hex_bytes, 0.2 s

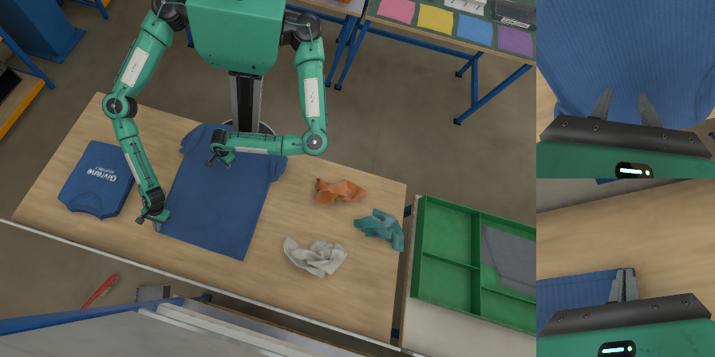R -415 1294 259, -13 88 -46, -96 0 28, 3. L -117 1177 548, 0 100 0, -74 1 67, 44. Base. Camera 2123, 7 93 37, 100 -8 0

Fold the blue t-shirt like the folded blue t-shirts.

7E38CE7EF7D27FE85EF328008057FE80080080098C7D4790869
